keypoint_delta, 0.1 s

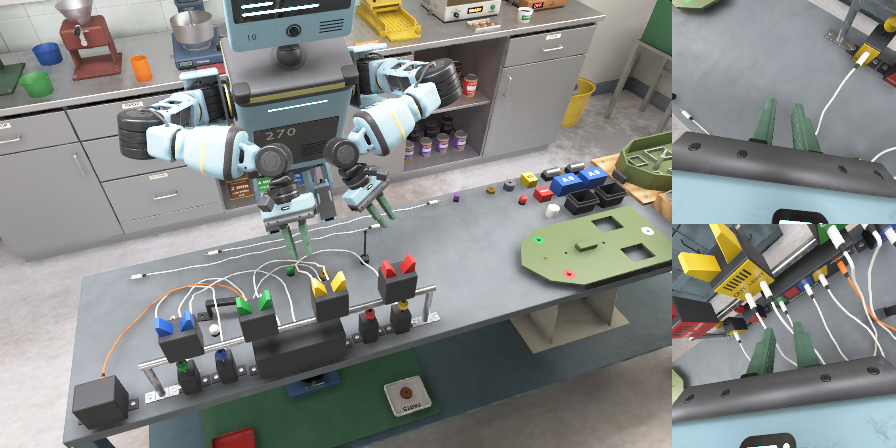R -95 747 694, 24 83 -51, -96 26 -2, 24. L 107 794 845, 54 81 -23, -69 27 -67, 21. Base. Camera 952, -2 69 72, 100 3 0

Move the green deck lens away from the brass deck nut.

R515506523475501483466500497 L514499525508498505500501513 B500500500
